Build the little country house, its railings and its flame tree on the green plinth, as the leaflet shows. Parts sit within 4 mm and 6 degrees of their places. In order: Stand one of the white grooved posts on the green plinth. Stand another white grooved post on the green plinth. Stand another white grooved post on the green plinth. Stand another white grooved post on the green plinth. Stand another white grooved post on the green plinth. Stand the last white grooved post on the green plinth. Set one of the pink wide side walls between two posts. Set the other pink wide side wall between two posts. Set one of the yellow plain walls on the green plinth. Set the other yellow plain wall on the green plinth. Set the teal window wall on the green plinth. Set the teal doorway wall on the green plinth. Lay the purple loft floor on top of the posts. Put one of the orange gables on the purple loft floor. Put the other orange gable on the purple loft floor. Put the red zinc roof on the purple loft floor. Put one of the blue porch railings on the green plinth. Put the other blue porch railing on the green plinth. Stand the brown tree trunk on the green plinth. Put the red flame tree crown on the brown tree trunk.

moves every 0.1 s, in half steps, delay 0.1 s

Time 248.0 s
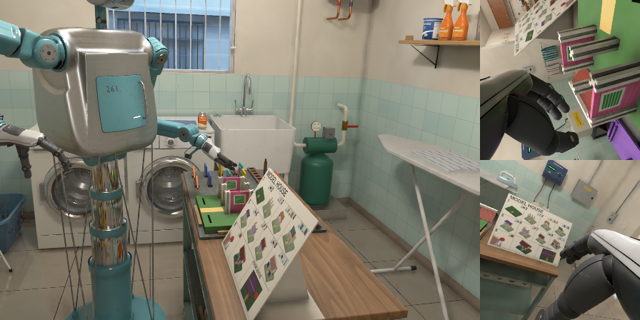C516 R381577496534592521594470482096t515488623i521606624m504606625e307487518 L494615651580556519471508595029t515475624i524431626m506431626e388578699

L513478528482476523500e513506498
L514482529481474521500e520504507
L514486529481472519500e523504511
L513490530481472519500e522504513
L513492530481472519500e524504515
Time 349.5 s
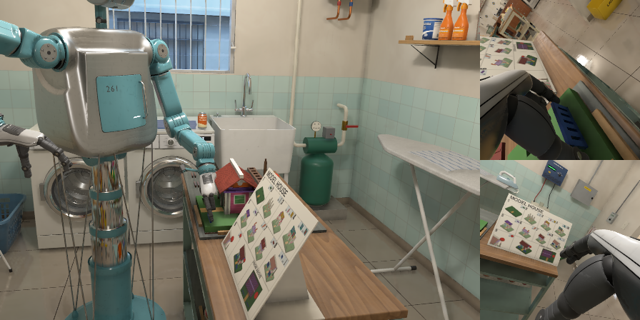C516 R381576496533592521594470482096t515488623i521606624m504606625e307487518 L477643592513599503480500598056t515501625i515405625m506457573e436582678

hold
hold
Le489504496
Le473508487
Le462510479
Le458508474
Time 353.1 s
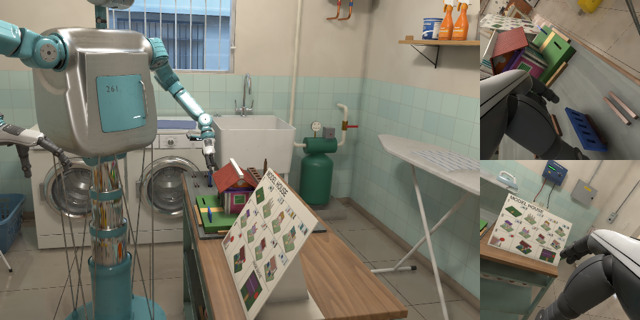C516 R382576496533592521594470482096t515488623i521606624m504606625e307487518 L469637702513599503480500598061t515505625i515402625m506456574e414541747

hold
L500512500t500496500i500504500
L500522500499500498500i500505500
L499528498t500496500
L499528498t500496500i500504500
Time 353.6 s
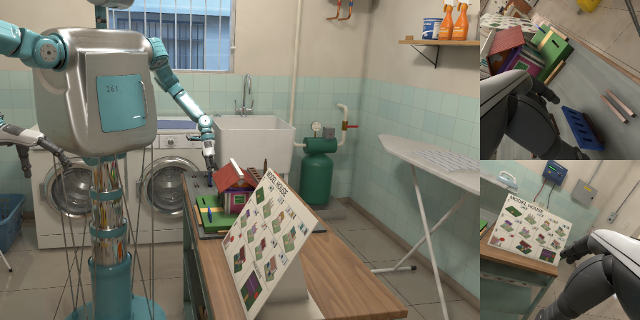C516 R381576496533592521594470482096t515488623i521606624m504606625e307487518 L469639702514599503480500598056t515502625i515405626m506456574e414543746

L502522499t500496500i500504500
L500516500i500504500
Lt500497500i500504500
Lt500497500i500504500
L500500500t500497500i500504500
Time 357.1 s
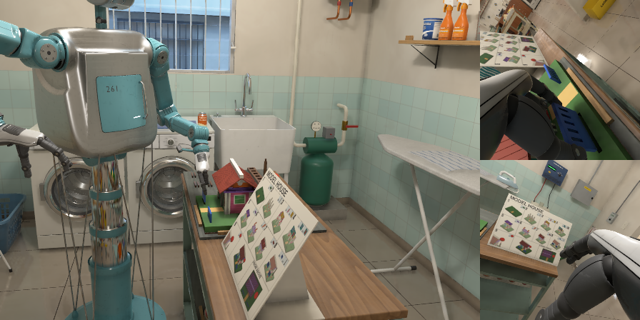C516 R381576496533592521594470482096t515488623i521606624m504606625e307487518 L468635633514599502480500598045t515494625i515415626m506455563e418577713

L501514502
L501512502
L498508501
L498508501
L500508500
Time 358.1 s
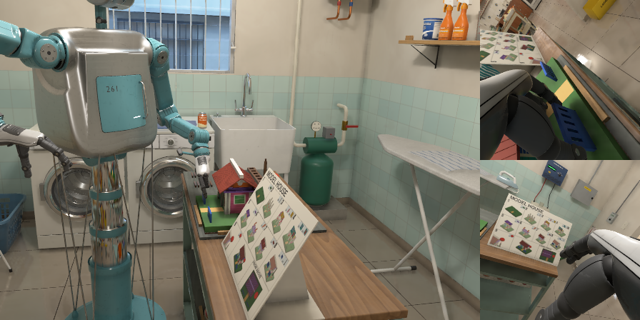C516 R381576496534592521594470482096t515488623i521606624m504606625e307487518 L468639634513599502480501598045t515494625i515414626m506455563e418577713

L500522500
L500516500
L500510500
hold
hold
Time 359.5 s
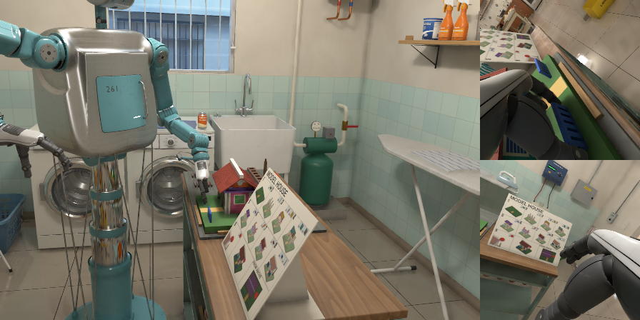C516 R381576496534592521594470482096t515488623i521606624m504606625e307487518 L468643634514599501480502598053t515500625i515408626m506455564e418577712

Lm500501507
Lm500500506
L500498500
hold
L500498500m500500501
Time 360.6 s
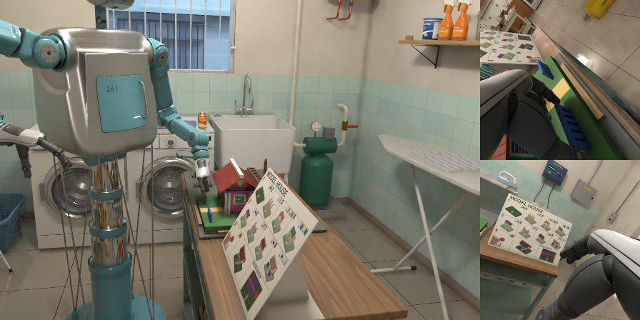C516 R381576496533592521594470482096t515488623i521606624m504606625e307487518 L468640634514599501480502598052t515499625i515407626m506456574e418577713

L501438502500492500500t500489500i500510500e487498502
L506420505498486501500t500490500i500510500e484500502
L511404512498478501500t500490500i500511500e487500502
L523400525498470501500t500499500i500501500e491500502
L536406535497466502500t501495499i501506499m500500498e500498500
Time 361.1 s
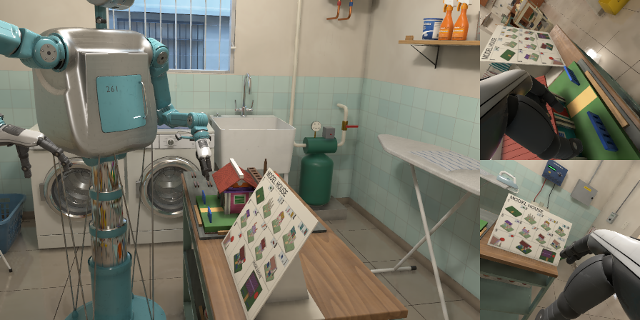C516 R381576496534592521594470482096t515488623i521606624m504606625e307487518 L471616637513599502464503593028t515483625i515424626m506456574e414576715

L546426546498464504500t500499500i500503500m501500500e506498501
L552444554498464504500t500497500m500500501e508498501
L557462557498462501500t500498500i500503500m500500501
L560474560498462501500t500492499i501508499m500500498
L560486560497462502500t500499500i500500499m499500500
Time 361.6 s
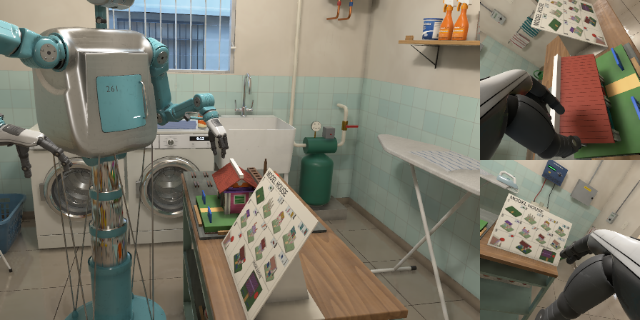C516 R381576496534592521594470482096t515488623i521606624m504606625e307487518 L485602651510599503434504575021t515479624i516429625m506457574e416576715

L560496560497462502500i500498500m500500501
L561504562498462501500
L559510563498462501500
L558512562498462501500
L560514560498462501500
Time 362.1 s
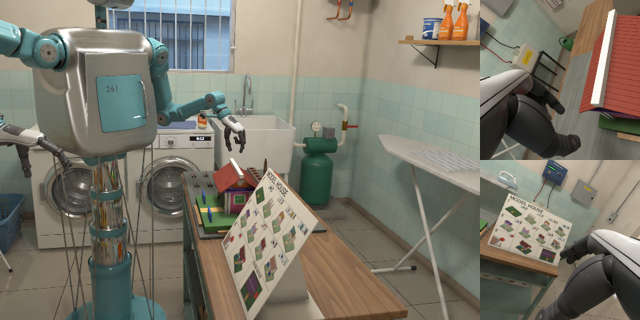C516 R381576496534592521594470482096t515488623i521606624m504606625e307487518 L499603666506600503414504550023t515480624i516427625m506457575e417577714

L560516560498464501500
L560516560498464501500
L560516560497462502500
L558518562497462502500
L558518562498462501500
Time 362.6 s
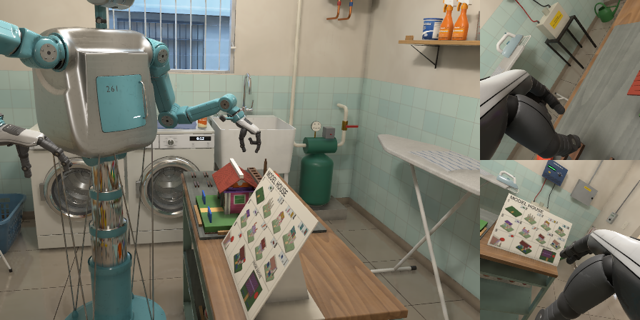C516 R381576496534592521594470482096t515488623i521606624m504606625e307487518 L515607682502600502402502518023t515480624i516427625m506457575e424578710

L560518560498462501500
L560522560498464501500
L554524557498466501500
L540528540500474500500
L521528522500484500500
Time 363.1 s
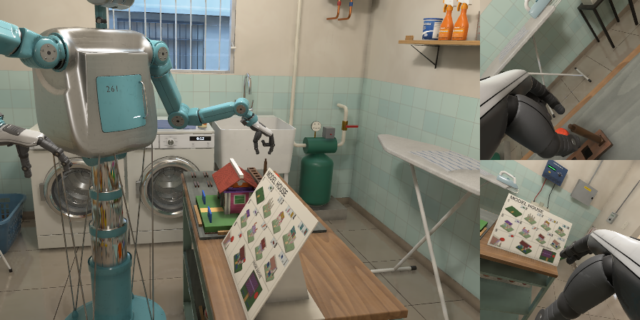C516 R381576496533592521594470482096t515488623i521606624m504606625e307487518 L531614699500600500401500483023t515480624i516427625m506457575e436577704

L509518508
L502506503502498499500
hold
hold
L499518498t500497500i500502500
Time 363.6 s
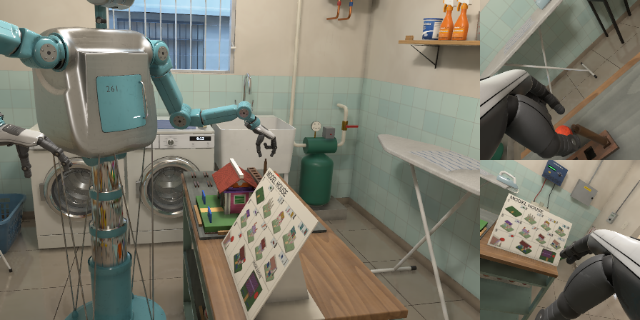C516 R381576496533592521594470482096t515488623i521606624m504606625e307487518 L532616700500600500402500480023t515480624i516427625m506457575e437577703

L499534498t500495500i500504500
L499542498t500495500i500505500
L500540500t500495500i500505500
L500532500t500496500i500505500
L500522500t500496500i500505500
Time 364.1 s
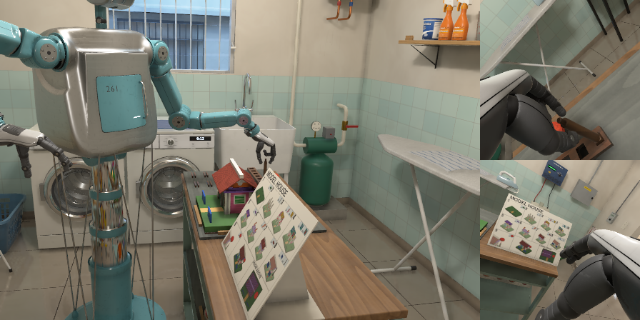C516 R381576496533592521594470482096t515488623i521606624m504606625e307487518 L532625700500600500402500480014t515474624i516432625m506457575e436578702

L500512500t500496500i500505500
Lt500496500i500505500
Lt500496500i500505500
Lt499496500i500505500
Lt499496500i500505500
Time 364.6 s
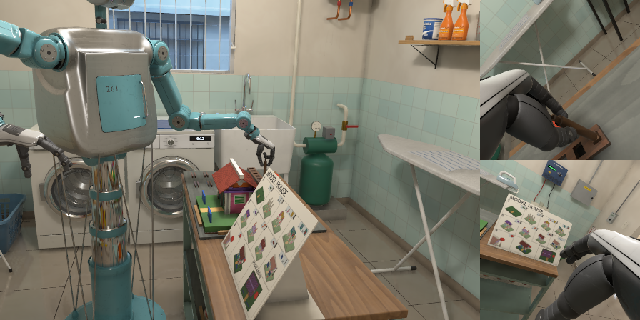C516 R381576496533592521594470482096t515488623i521606624m504606625e307487518 L532627700500600500402500480005t515468625i516440626m506457575e436578701

Lt500499500i500501500
Lt501496498i501505498m500500499
Lt501492497i501508497m500500497
hold
Lt501492498m500500497
L500498500m500500497
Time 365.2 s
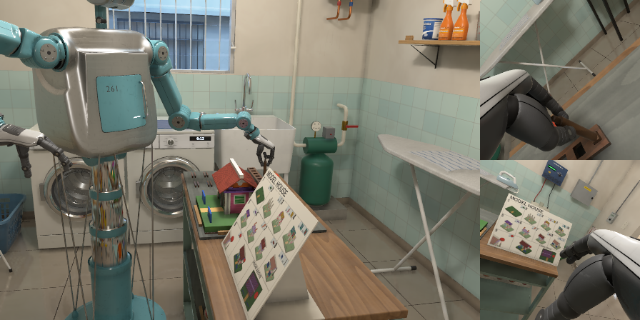C516 R381576496533592521594470482096t515488623i521606624m504606625e307487518 L532627700500600500402500480003t515467624i516442625m506456572e436578701

L500482500m500500497
L499464496m500500497
L496456481
L493454460m500500497
L491452434
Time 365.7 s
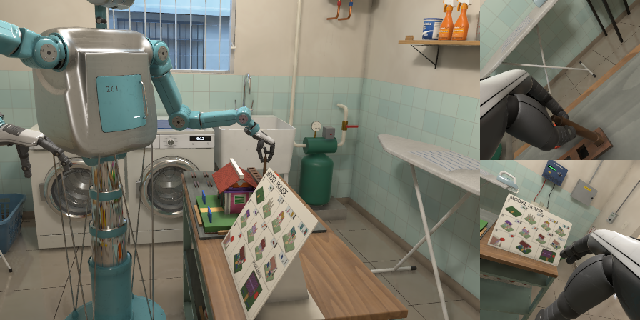C516 R381576496533592521594470482096t515488623i521606624m504606625e307487518 L532621698501600500402501480003t515467624i516442625m507456568e436578701

L490452413
L492452402m500500497
L495454399
L497454398
L498456400m500499498
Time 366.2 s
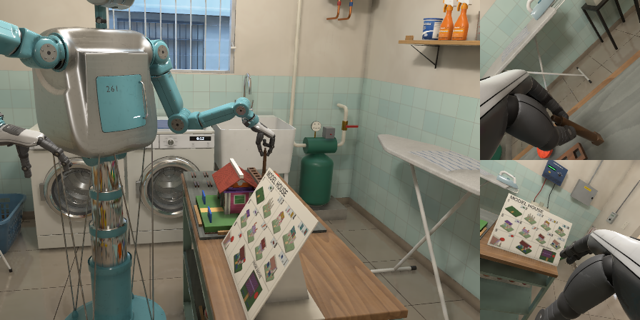C516 R381576496533592521594470482096t515488623i521606624m504606625e307487518 L530608676501600500402501480003t515467624i516442625m507456565e438580690

L499456398
L498456397e538486454
L498456397e541480462
L498456400e545476464
L492456399e541474455
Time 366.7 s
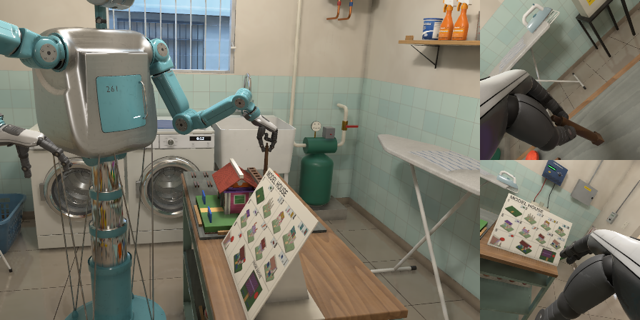C516 R381576496533592521594470482096t515488623i521606624m504606625e307487518 L529595645501600500402501480003t515467624i516442625m507455563e449576674

L488456400e539472456
L482456399498502501500e541468457
L479458401e543462463
L471460404e534464455
L463466406e514472442
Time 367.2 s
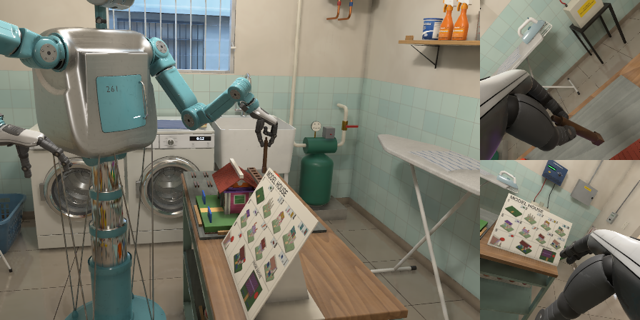C516 R381576496533592521594470482096t515488623i521606624m504606625e307487518 L525583618500600500402501480003t515467624i516442625m507455563e460567663

L452486408e494484438
L450510415
L450544430
L454570444
L463590460
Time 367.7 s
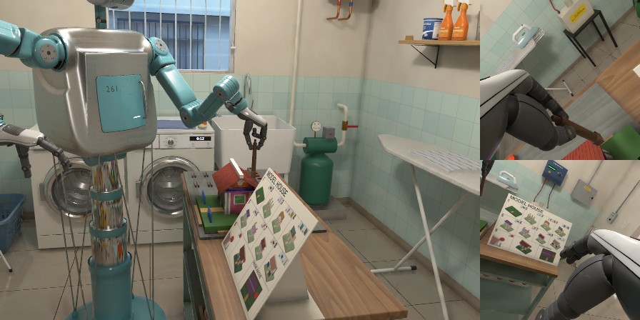C516 R381576496533592521594470482096t515488623i521606624m504606625e307487518 L513584598500600500402500480003t515467624i516442625m507455563e456566651

L473600473
L482604486
L490600493
L495580496
L499556498
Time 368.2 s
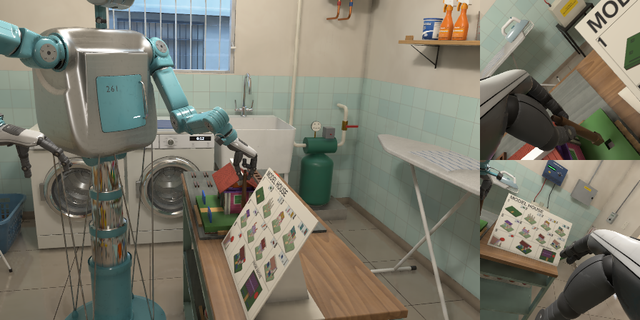C516 R381576496533592521594470482096t515488623i521606624m504606625e307487518 L507613591500600500402500480003t515467624i516442625m507455563e446572650

L500528500
hold
L500500500
hold
L500502500
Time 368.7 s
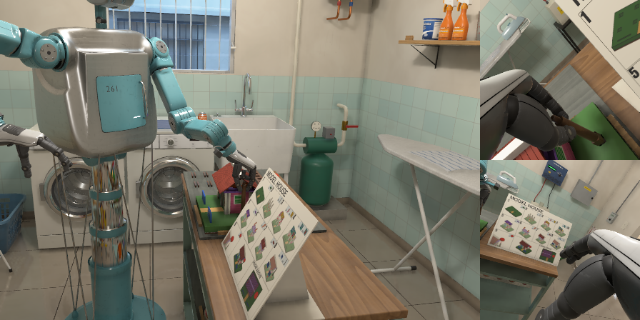C516 R381576496533592521594470482096t515488623i521606624m504606625e307487518 L507618591500600500402500480003t515467624i516442625m507455563e445572650

L500506500500496500500
L500512500500492497500
L502512499e508494497
L500508500e514496502
L501506502e514496505
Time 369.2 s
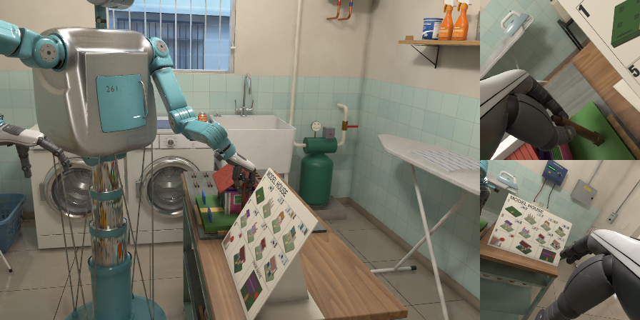C516 R381576496534592521594470482096t515488623i521606624m504606625e307487518 L507620591501600500403501477003t515467624i516442625m507455563e445572649

L501506502e511498502
L500504500
L500502500
hold
L500500500501498502500
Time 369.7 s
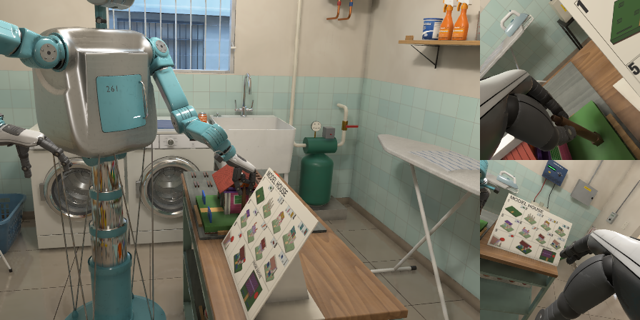C516 R381576496534592521594470482096t515488623i521606624m504606625e307487518 L507622591501600500403501477003t515467624i516442625m507455563e447571650

hold
L500500500500500500500
hold
L500502500
L500512500
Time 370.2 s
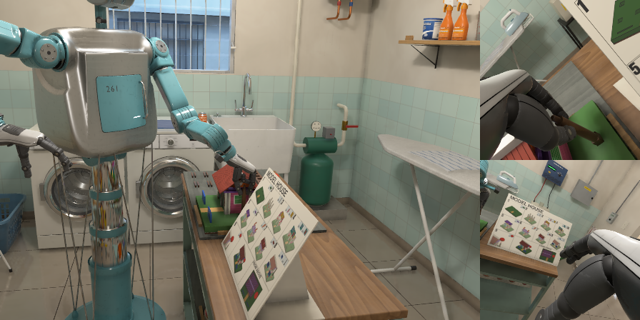C516 R381576496534592521594470482096t515488623i521606624m504606625e307487518 L507622591501600500403501476003t515467624i516442625m507455563e447571650

L500522500
L500522500
L500516500
L500508500
hold
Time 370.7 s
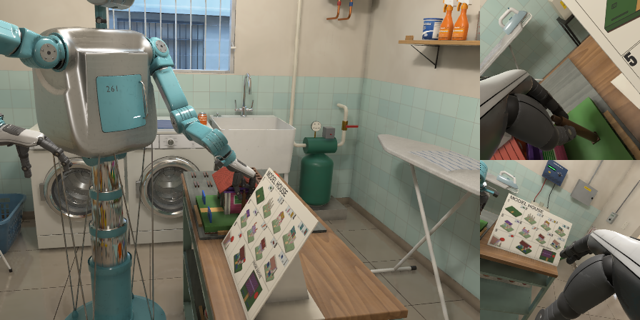C516 R381576496533592521594470482096t515488623i521606624m504606625e307487518 L507626591501600500403501476003t515467624i516442625m507455563e447571649

hold
Lt501496499i501504499
L500498500t500499500i500501500
Lt500501500i500499500
Lt500502500i500498500
Lt500502500i500498500
Lt500503500i499497500
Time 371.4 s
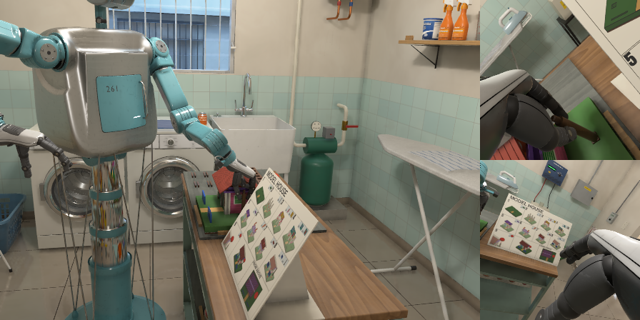C516 R381576496533592521594470482096t515488623i521606624m504606625e307487518 L507626591501600500403501476006t515469624i516440626m507455563e447571649

Lt500507500i499491500m500501504
Lt500506500
Lm500501508
Lm500500505
L500498500t500501500i500499500m499500504
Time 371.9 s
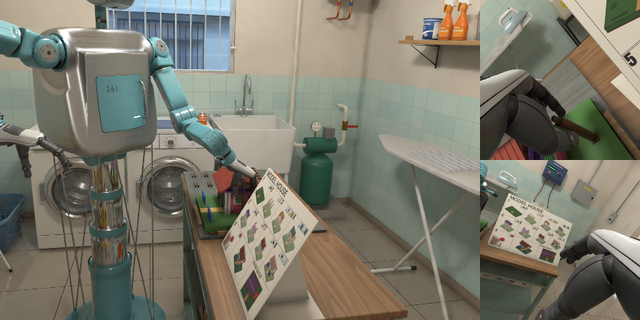C516 R381576496534592521594470482096t515488623i521606624m504606625e307487518 L507626591501600500403501476017t515475624i515431626m507456570e447571649

L500482500t500507500i500494500m499500502
L500466500t500512500i500489500m500500502
L500454500t500517500i500484500m500500502
L501448502t500518500i500482500m500500502
L502440506500498500500m500500502
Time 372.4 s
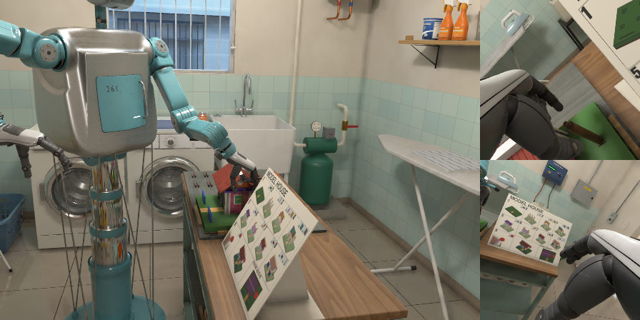C516 R381576496534592521594470482096t515488623i521606624m504606625e307487518 L507617591501600500403501476041t515491624i515414626m506456573e448571650

L505434516500496500500
L513438540500492500500
L519448566501488502500e521504542
L524464587501486502500
L528478599500486500500
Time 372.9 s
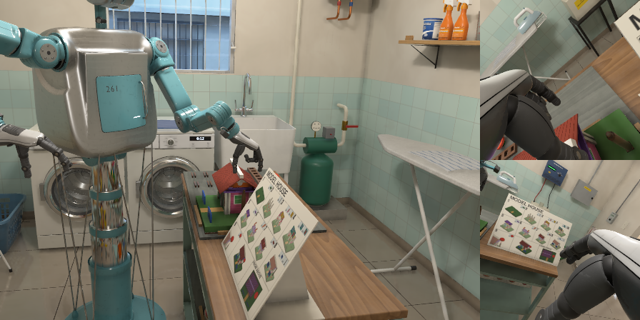C516 R381576496534592521594470482096t515488623i521606624m504606625e307487518 L510602601501600500405501470052t515499624i515407626m506456574e451571655

L529492603500486500500
L530500605503486500500
L530506605503486500500
L529510603500486500500
L529514603500486500500e498502568
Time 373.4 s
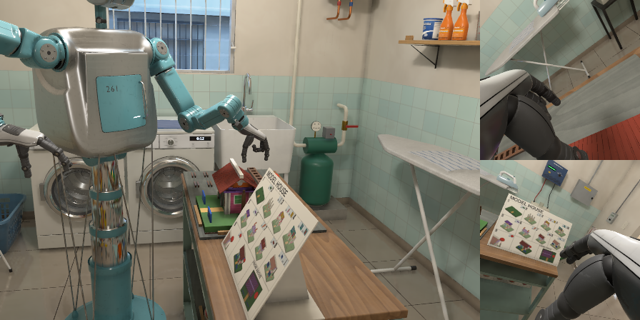C516 R381576496534592521594470482096t515488623i521606624m504606625e307487518 L518601629501600500409501458052t515499624i515407626m506456574e452574673

L529516603500486500500e500498567
L529518603500484500500e496496562
L529520603500486500500
L529522603501486502500
L528524601501486502500
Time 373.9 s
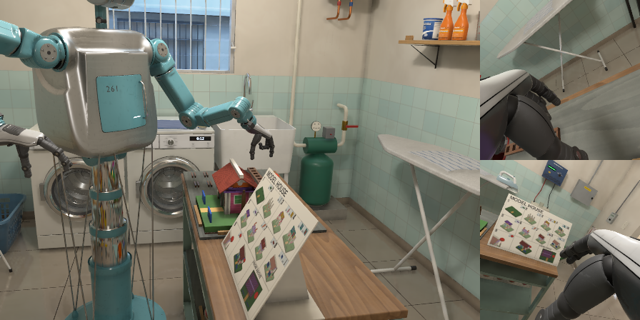C516 R381576496534592521594470482096t515488623i521606624m504606625e307487518 L525606657500600500416500446052t515499624i515407626m506456574e451574691

L528524601502486499500
L529524603500486497500
L528524601500486500500
L528524601500486500500
L528526601500486500500e503482535
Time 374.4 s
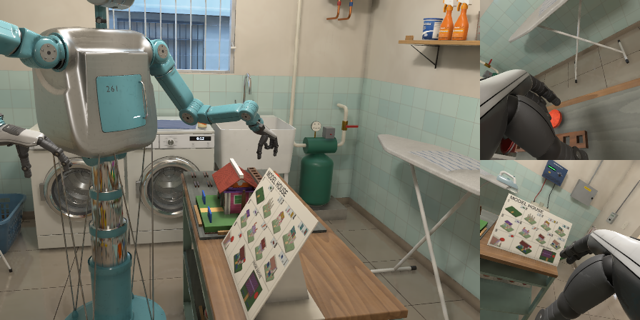C516 R381576496534592521594470482096t515488623i521606624m504606625e307487518 L534613688500600500424500434052t515499624i515407626m506456574e449571704

L528528601502486499500e508482531
L529528600502486499500e512482523
L528530599500486500500
L526534595499486498500
L524536587502486499500
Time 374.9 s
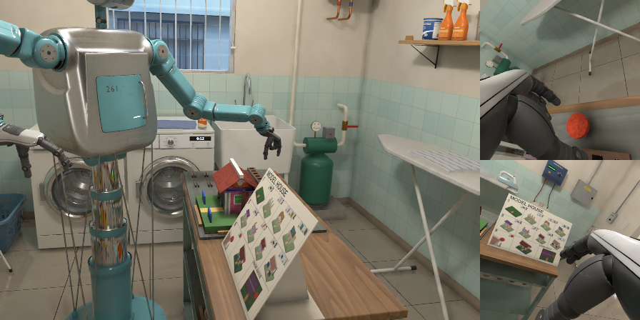C516 R381576496534592521594470482096t515488623i521606624m504606625e307487518 L541622715500600499434499425052t515499624i515407626m506456574e453566710

L518536564502490499500
L511530539502494499500
L505518516
L501506504
hold
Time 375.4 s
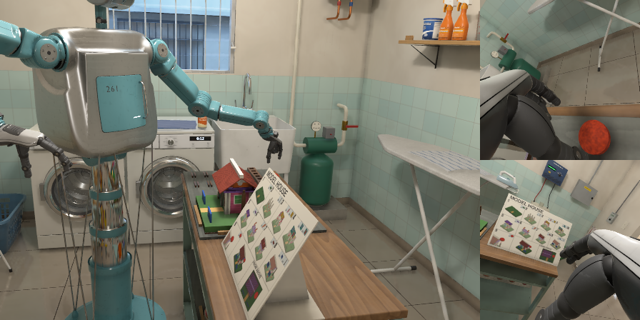C516 R381576496533592521594470482096t515488623i521606624m504606625e307487518 L544628725500600500438500422052t515499624i515407626m506456574e457564708

hold
R500502500
R500512500e500510500 L502512499e500514493
R500528500e502526499 L500528500e499538486
R502542499e503538498 L499544498e499554481
R502546499e503544498 L500548500e499556481
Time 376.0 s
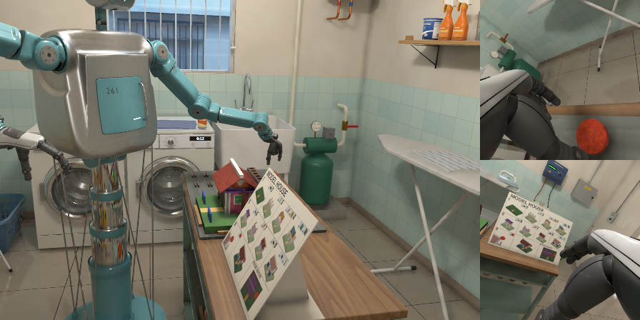C516 R381580496533592521594470482096t515488623i521606624m504606625e308490517 L544631725500600500438500422052t515499624i515407626m506456574e457568707

R500544500e502542499 L500544500500500500500e499554481
R500534500e503532500 L500532500e498552484
Re502516503 L500516500e498534487
Le500514490
hold
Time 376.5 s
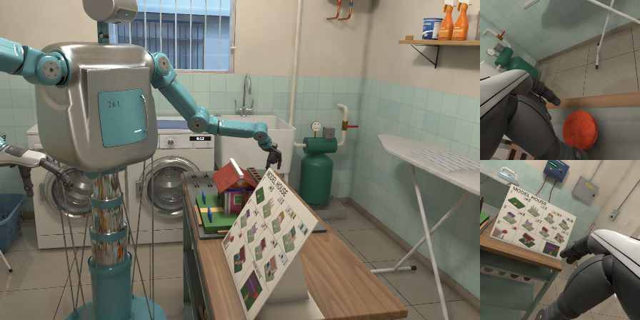C516 R382589496534592521594470482096t515488623i521606624m504606625e308499517 L544641725500600500438500422052t515499624i515407626m506456574e456581702

R498502501 L500500500
hold
Lt500498500
L500512500t500495500i500503500
L500524500t500495500
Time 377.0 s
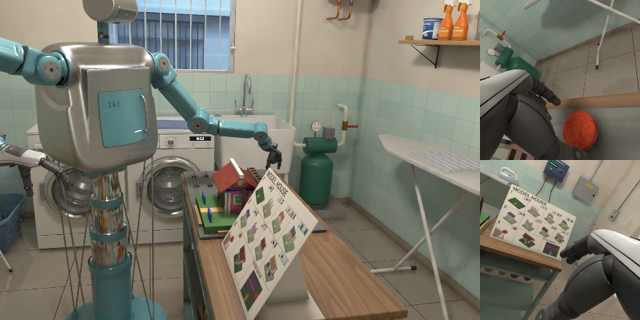C516 R381589496534592521594470482096t515488623i521606624m504606625e308499517 L544641725500600500438500422051t515498624i515407626m506456574e456581701

L500532497t500495500i500503500
L502532499t500495500i500503500
L500526500t500495500i500503500
L498520501t500496500i500503500
Lt500496500i500503500
